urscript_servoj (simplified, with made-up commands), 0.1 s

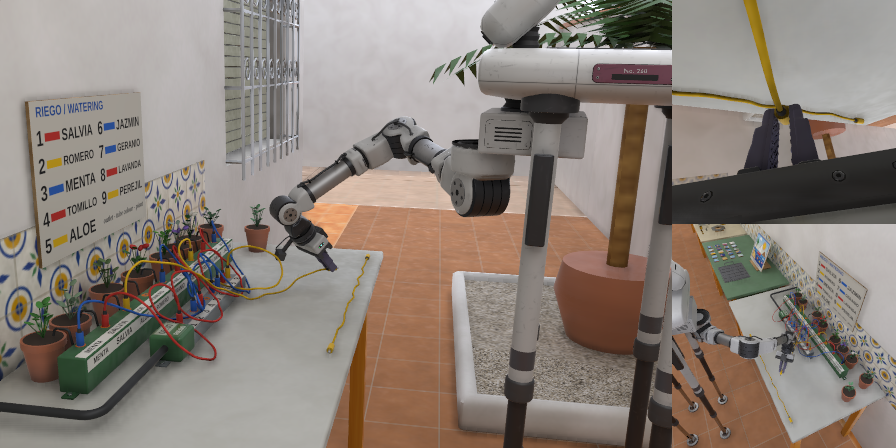R joints 53 105 -120 102 92 -98 -11, 648 -200 59, -37 -53 -76, 82 -57 0, 12. Torso joints 652. Base. Camera 89 1435 592, 31 -92 -23, -95 -32 2
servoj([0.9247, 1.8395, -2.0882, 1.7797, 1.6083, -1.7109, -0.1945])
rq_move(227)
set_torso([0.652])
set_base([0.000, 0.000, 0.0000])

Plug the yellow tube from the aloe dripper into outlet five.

servoj([0.9906, 1.8924, -1.9593, 1.7894, 1.7174, -1.6908, -0.1828])
rq_move(255)
set_torso([0.654])
set_base([0.000, 0.000, 0.0001])
